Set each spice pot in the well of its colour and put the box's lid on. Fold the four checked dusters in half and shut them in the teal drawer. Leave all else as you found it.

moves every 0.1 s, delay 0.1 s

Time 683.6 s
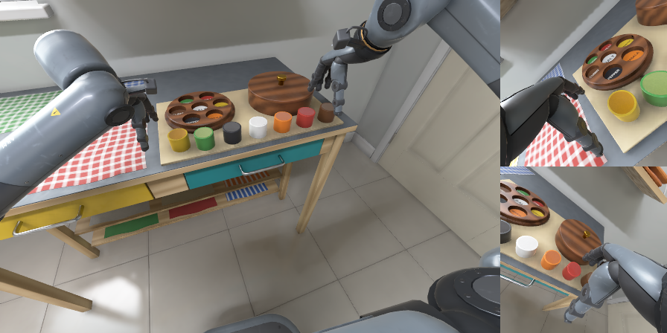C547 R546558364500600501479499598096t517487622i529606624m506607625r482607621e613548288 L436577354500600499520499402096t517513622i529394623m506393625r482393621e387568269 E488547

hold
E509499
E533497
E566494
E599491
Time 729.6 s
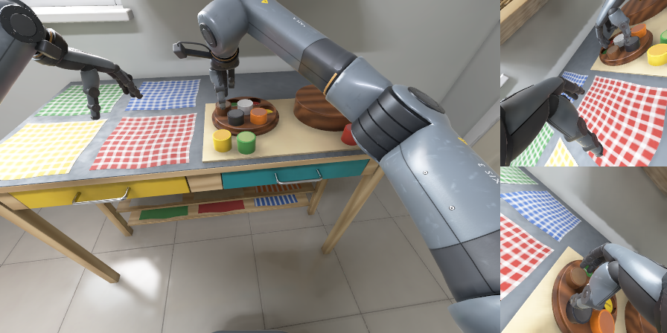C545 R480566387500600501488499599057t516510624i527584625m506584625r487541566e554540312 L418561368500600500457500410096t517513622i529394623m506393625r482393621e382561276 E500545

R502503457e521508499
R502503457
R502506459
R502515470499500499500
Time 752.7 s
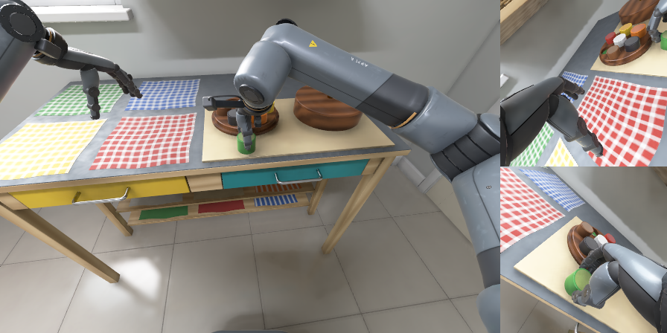C545 R498578358500600500488500599042t516517623i526576625m506576624r487541559e584548305 L418560368500600500457500410096t517513622i529394623m506393625r482393621e382561276 E500545

R500483500e500487500 L500484500e500483500
R500477499r500501499e500478500 L500476499e500478500
R500473499e500476500 L500474499e500477501
R500477500e500480500 L500477500e500479501
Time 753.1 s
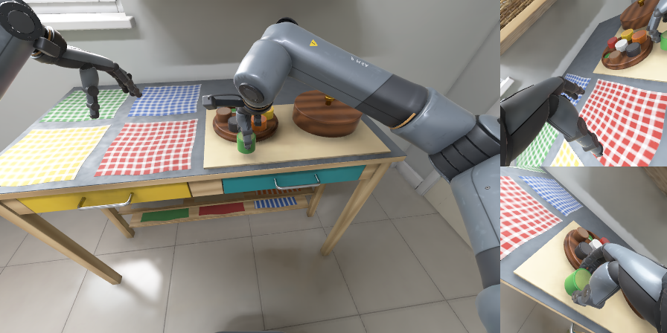C545 R498577358500600500488500599042t516517623i526576625m506576624r487542558e584549306 L418559368500600500457500410096t517513622i529394623m506393625r482393621e383562276 E500545

R500481500e500482500 L500481500e500482500
R500484500e501483500 L500484500e500483499
R500488499e501485499 L500489500e499485497
Le499492498
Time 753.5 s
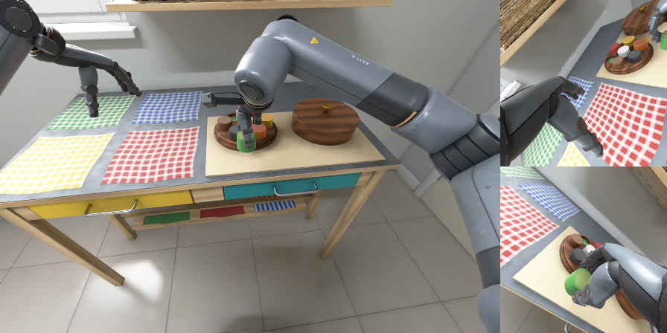C545 R498577358500600500488500599042t516517623i526576625m506576624r487542557e584549306 L418559368500600500457500410096t517513622i529394623m506393625r482393621e383561276 E500545

hold
hold
hold
hold
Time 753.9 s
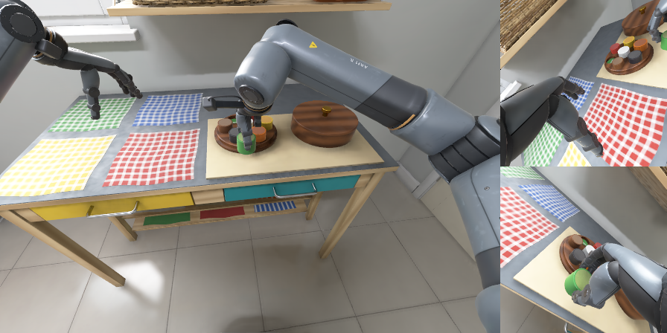C545 R498578358500600500488500599042t516517623i526576625m506576624r487542557e584548305 L418561368500600500457500410096t517513622i529394623m506393625r482393621e382561275 E500545

R499499508
R497500518
R494500525 L500500500
R493500530
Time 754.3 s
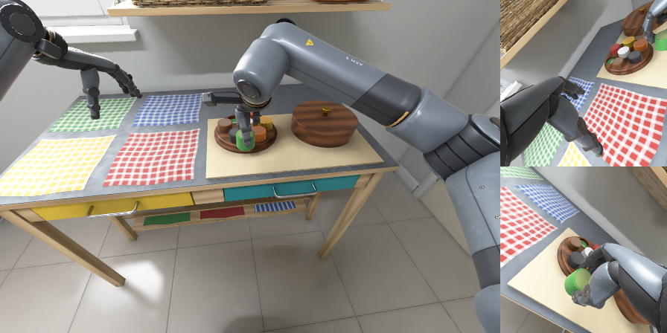C545 R497578363500600500488500599042t516517623i526576625m506576624r487542557e582548306 L418560368500600500457500410096t517513622i529394623m506393625r482393621e382561276 E500545

R493500533
R493500535
R493500536
R492500536
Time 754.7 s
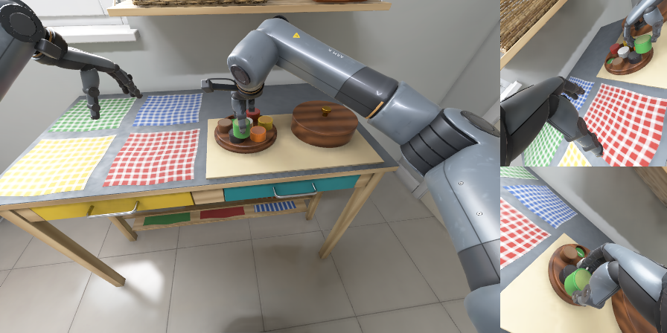C545 R494578378500600499488501599042t516517623i526576625m506576624r487542557e574548309 L418560368500600500457500410096t517513622i529394623m506393625r482393621e382561276 E500545

R492499535
R492499535
R492499536
R492499536
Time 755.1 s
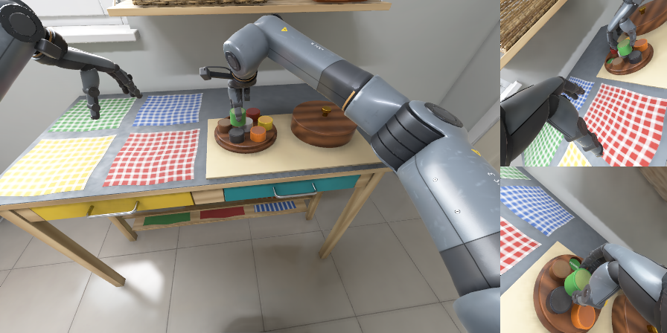C545 R490578393500600499488501599042t516517623i526576625m506576624r487542557e562546312 L418560368500600500457500410096t517513622i529394623m506393625r482393621e382561276 E500545

R493499533
R494499531
R495504526
R496507520503501501500
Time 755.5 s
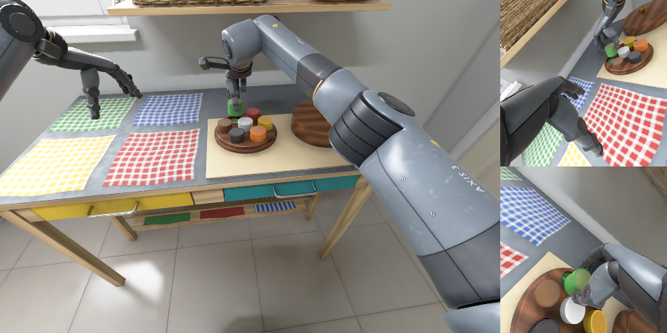C545 R488578407500600499488501599042t516517623i526576625m506576624r487542557e544542311 L418560368500600500457500410096t517513622i529394623m506393625r482393621e382561275 E500545

R498514512502501500500
R499518505
R498515501500499500500
Re505503502
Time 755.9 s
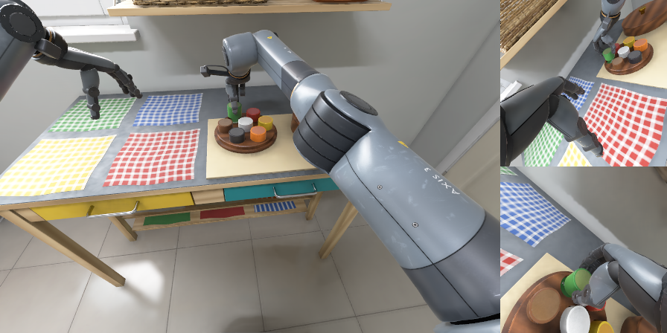C545 R487585411500600500489500599042t516517623i526576625m506576624r487542557e529540308 L418560368500600500457500410096t517513622i529394623m506393625r482393621e382561276 E500545

R500501500e508501503 Le499500500
Re508501503
hold
hold
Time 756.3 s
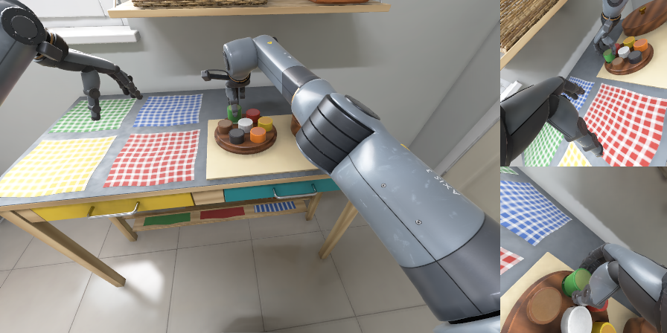C545 R487587411500600500488500599042t516517623i526576625m506576624r487542557e531541308 L417561368500600500457500410096t517513622i529394623m506393625r482393621e382561275 E500545

R500500500
R499502500
R498503499
R499504499e503504501
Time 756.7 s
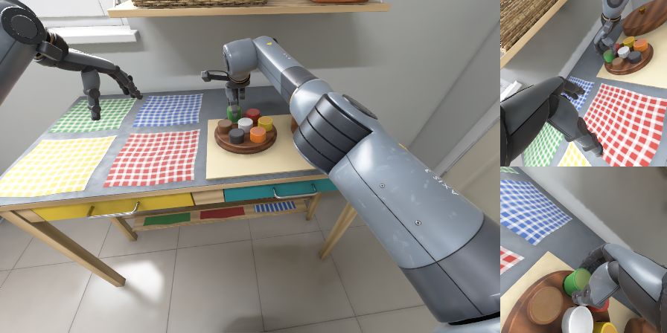C545 R486587411500600500488500599042t516517623i526576625m506576624r487542557e529541308 L418561368500600500457500410096t517513622i529394623m506393625r482393621e382561276 E500545

R500505500e506506503
R501505500e504504502
R500505500e502503501
R500505500e502504502
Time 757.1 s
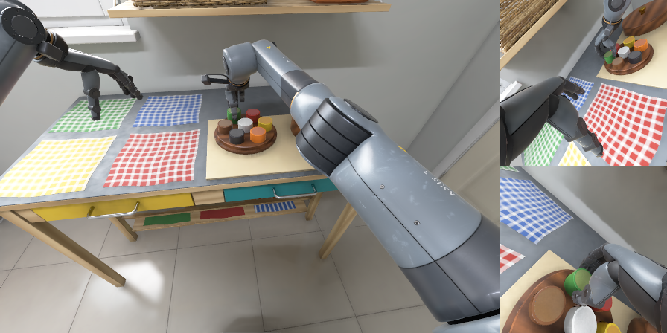C545 R486590411500600500488500599042t516517623i526576625m506576624r487542557e531543308 L418561368500600500457500410096t517513622i529394623m506393625r482393621e382561275 E500545

R500505500
R500505500
R500504499
R500504499
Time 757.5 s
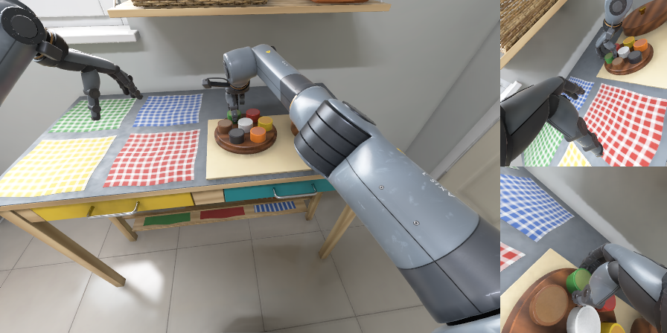C545 R486592411500600500488500599042t516517623i526576625m506576624r487542557e530543308 L418561368500600500457500410096t517513622i529394623m506393625r482393621e382561275 E500545

R500504500
R500499500
Rt503516498r500501499
R500500500
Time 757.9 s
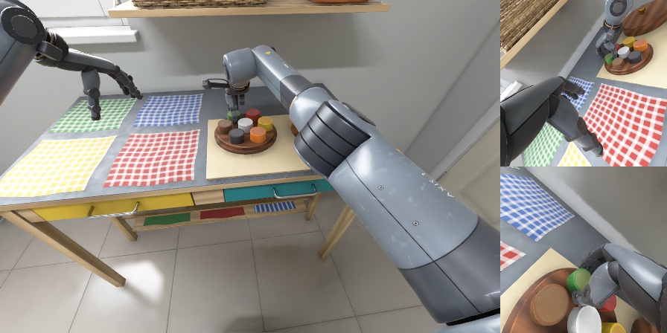C545 R486592411500600500488500599042t516517623i526576624m506576624r487542557e530544308 L418561368500600500457500410096t517513622i529394623m506393625r482393621e382561276 E500545

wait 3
Rt501512499i500494500m500495499
Rt500503500i500498500m500498500
Rt500499500i500501500m500501500
Rt500499500m500501500
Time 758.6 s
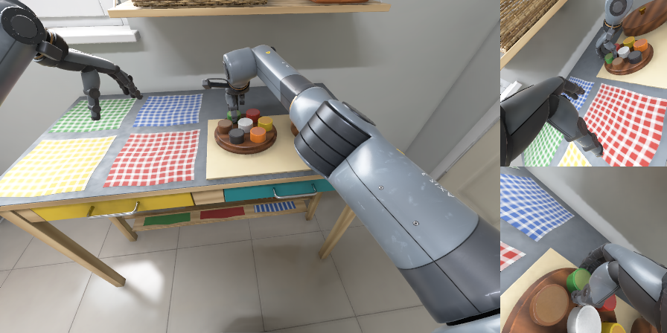C545 R486592411500600500488500599045t517516624i526577625m506577625r486543556e530544308 L418561368500600500457500410096t517513622i529394623m506393625r482393621e382561276 E500545

Rt500498500i500502500m500502500
Rt500498500i500502500m500502500
Rt500496500i500504500m500504500
Ri500502500
Rt500498500r500498504
Rr500497506
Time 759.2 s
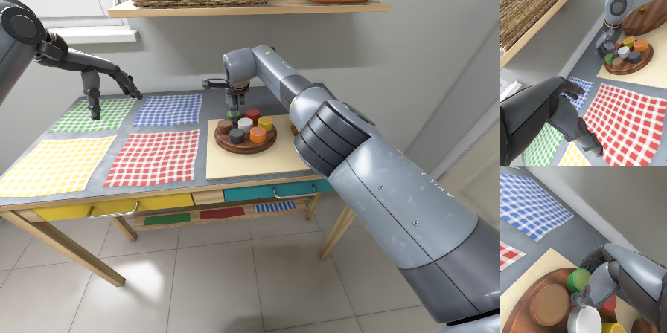C545 R486592411500600500488500599053t517512624i527581625m506581625r486543556e530544308 L418561368500600500457500410096t517513622i529394623m506393625r482393621e382561276 E500545

Rt500501500i500501500r500498507
Rr500499506
Rr500500504
Rr500500503
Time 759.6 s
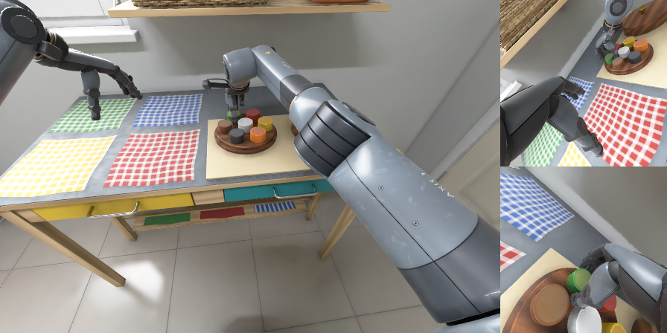C545 R486592411500600500488500599053t517512624i527581625m506582625r487540564e530544308 L418561368500600500457500410096t517513622i529394623m506393625r482393621e382561276 E500545

hold
R500498500
R500489500
R501479500500501500500
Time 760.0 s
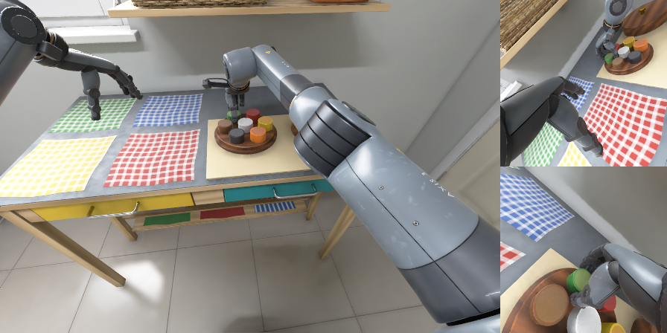C545 R486592411500600500488500599053t517512624i527582625m506582625r487540567e530543308 L418561368500600500457500410096t517513622i529394623m506393625r482393621e382561275 E500545

R507474499
R512476498500502500500
R523483499500504500500e535501509
R534490498500506500500
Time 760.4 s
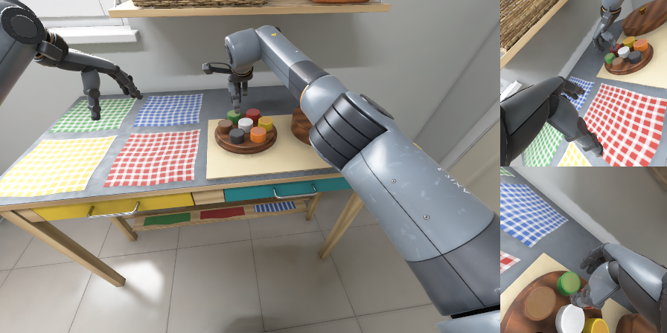C545 R490581411500600501491499600053t517512624i527582625m506582625r487540567e536542310 L418561368500600500457500410096t517513622i529394623m506393625r482393621e382561276 E500545

R542497496499508500500
R545497496499508500500
R545497496499508500500
R544497496500508500500
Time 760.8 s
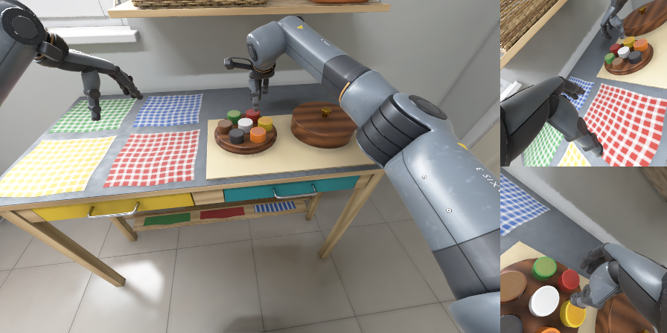C545 R508579410500600501502499600053t517512624i527582625m506582625r487540567e555543312 L418561368500600500457500410096t517513622i529394623m506393625r482393621e382561275 E500545

R544496496500508500500
R544496497499508500500
R543497497499508500500
R543497497500509500500
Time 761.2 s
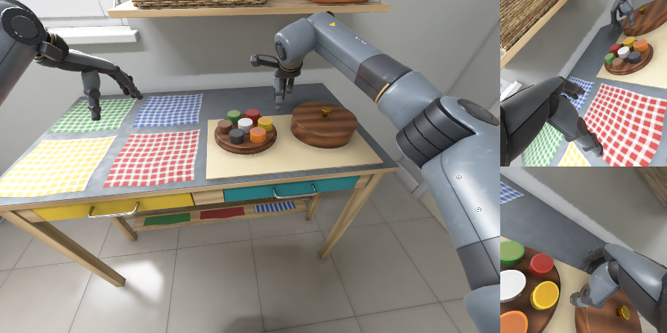C545 R527578408500600500514500599053t517512624i527582625m506582625r487540567e571543310 L418561368500600500457500410096t517513622i529394623m506393625r482393621e382561275 E500545

R544496496500509500500
R544496496499508500500
R543496497499508500500
R543497497500508500500
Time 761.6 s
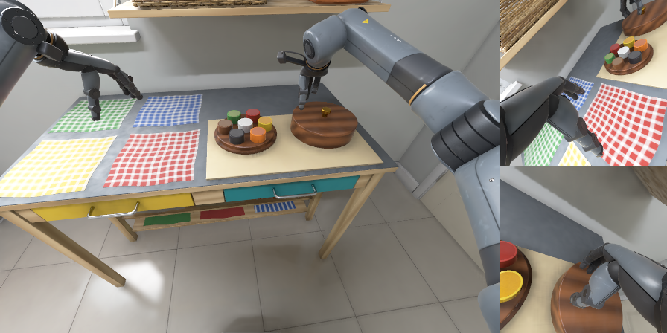C545 R546576406500600500527500596053t517512624i527582625m506582625r487540567e582543306 L418561368500600500457500410096t517513622i529394623m506393625r482393621e382561275 E500545

R541498497500507500500
R537498497499507500500
R525502498499505500500
R513510499
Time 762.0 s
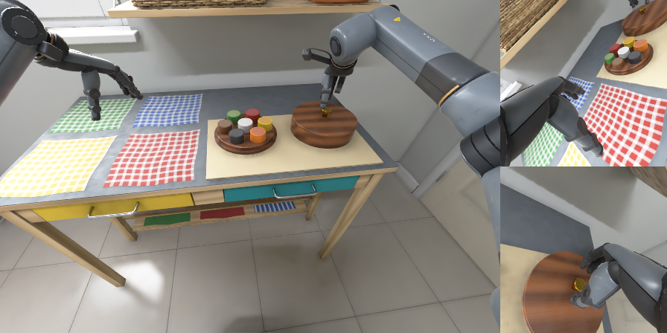C545 R563575405499600500537500593053t517512624i527582625m506582625r487540567e590542302 L418561368500600500457500410096t517513622i529394623m506393625r482393621e382561275 E500545

R504511499
R501506500
hold
hold
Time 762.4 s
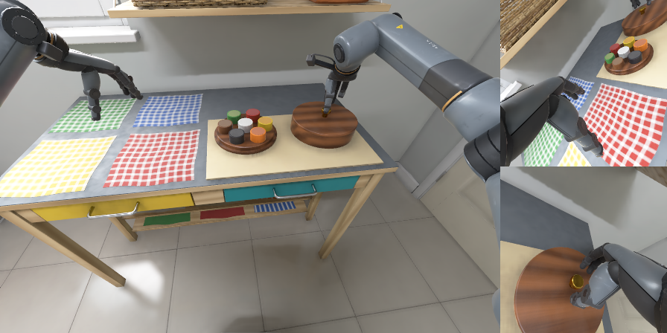C545 R565579405500600500538501592053t517512624i527582625m506582625r487540567e592543301 L418561368500600500457500410096t517513622i529394623m506393625r482393621e382561275 E500545

hold
hold
R500505501t499503500i500497500m500497500
R500510502t500502500i500499500m500499500
R501513502t500507499i500496499m500496499r500500499
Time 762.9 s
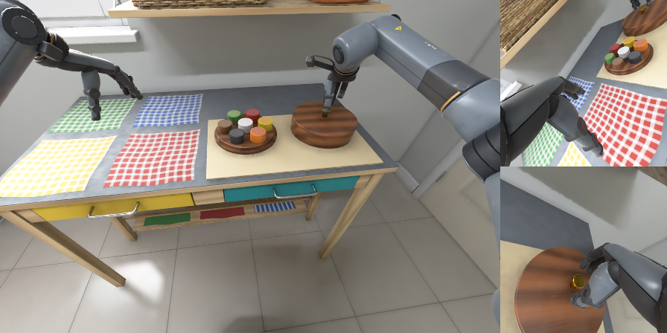C545 R565580405500600500538501592051t517513624i527580625m506580625r487540567e592544301 L418561368500600500457500410096t517513622i529394623m506393625r482393621e382561276 E500545

R501512501t500503500i500497500m500497500r500500501
R500507499t500505500i500497500m500497500r500500499
R499502499t500499500r500500501
Rt500499500
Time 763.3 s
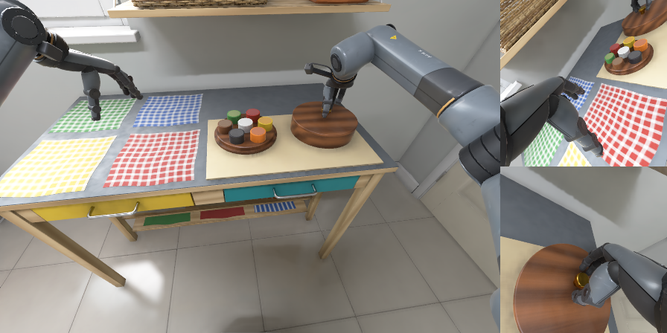C545 R565584405500600500538500592042t517518624i526577625m506577624r487540566e592546301 L418561368500600500457500410096t517513622i529394623m506393625r482393621e382561275 E500545

hold
Rt500502500i500497500m500497500
Rt500505500i500495500m500495500
Rm500495500
Rt500504500i500495500m500495500
Rt500504500i500495500m500495500
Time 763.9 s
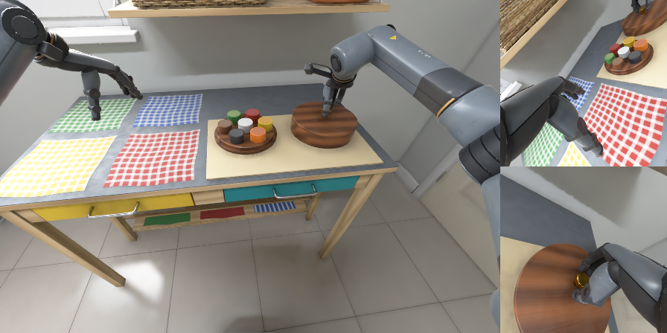C545 R565584405500600500538500592035t517520624i526573625m506573624r487540567e592546301 L418561368500600500457500410096t517513622i529394623m506393625r482393621e382561275 E500545

Rt500504500i500495500m500495500
Rt500504500i500500501m500498500
Rt500504500i500501500m500501500
Rt500504500
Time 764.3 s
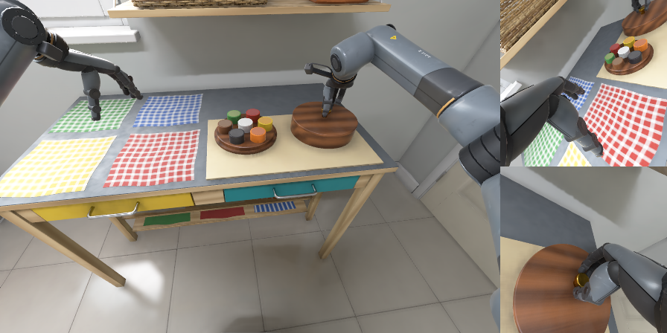C545 R565584405500600500538500592027t517525624i526569625m506568625r487540567e592546301 L418561368500600500457500410096t517513622i529394623m506393625r482393621e382561275 E500545

Rt500505500
Rt500506499i499494499m500495499r500500499
Rt501511496i499491498m500492497r500500497
Rt501513496i499490498m500491497
Rt502516495i499490498m500491497r500500497
Rt502519494m500491497r500500497
Ri499490497r500500497
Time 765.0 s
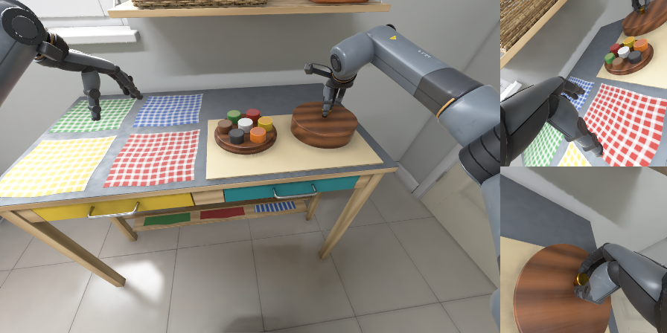C545 R565584405500600500538500592023t517528623i525567625m506567624r487540564e592546301 L418561368500600500457500410096t517513622i529394623m506393625r482393621e382561275 E500545

Rt502519494m500491497r500500497
R500499500t502520494i499489497r500500497
R500496500
R500492500t503521493m500490496r500501497
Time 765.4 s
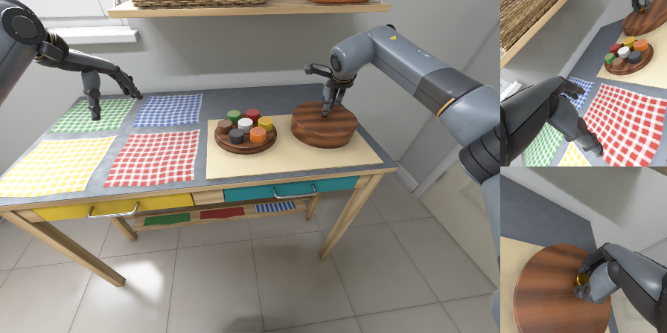C545 R565584405500600500538500592023t517528623i525567624m506567624r487540560e592546301 L418561368500600500457500410096t517513622i529394623m506393625r482393621e382561275 E500545

R500488500t503523492i499488497m500489496
R500485499t503525491i499486496m500488495
R500482499t503526491m500487495r500501499
R500482500
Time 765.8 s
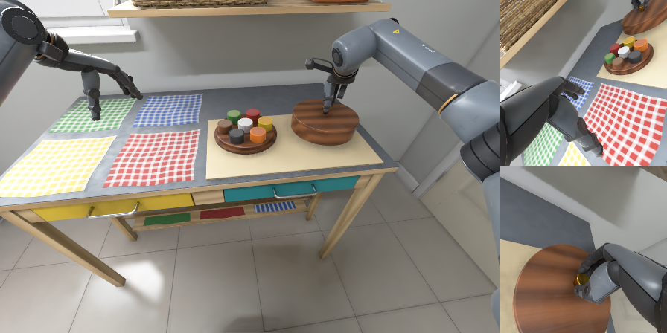C545 R565581405500600500538501592022t517529623i525567625m506567624r487541557e592544301 L418561368500600500457500410096t517513622i529394623m506393625r482393621e382561275 E500545

R500483500r500501499
R500484499
R500483499
R500483500
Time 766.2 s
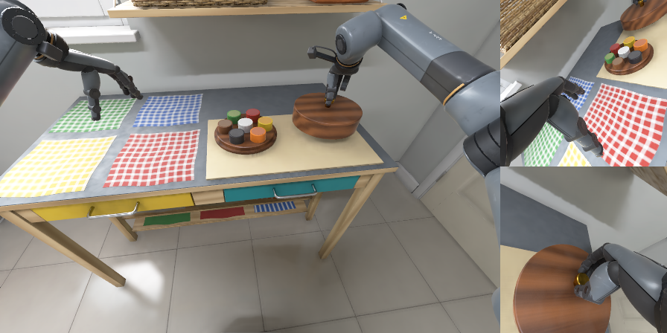C545 R565574405500600499538501592022t517529623i525567625m506567624r486543556e591541301 L418561368500600500457500410096t517513622i529394623m506393625r482393621e382561275 E500545

R500485500
R499487499
R499489499
R500492500
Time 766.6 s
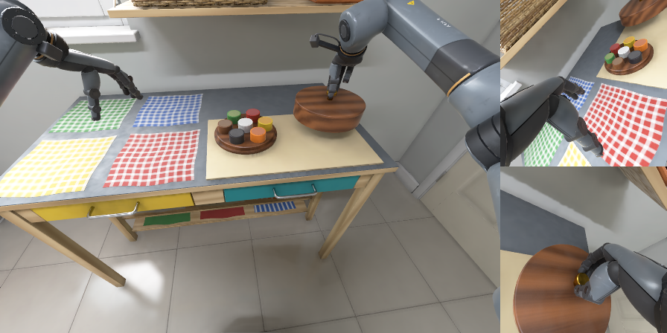C545 R565568405499600500538501592022t517529623i525567625m506567624r486543556e590539302 L418561368500600500457500410096t517513622i529394623m506393625r482393621e382561275 E500545

R500495500
hold
hold
hold
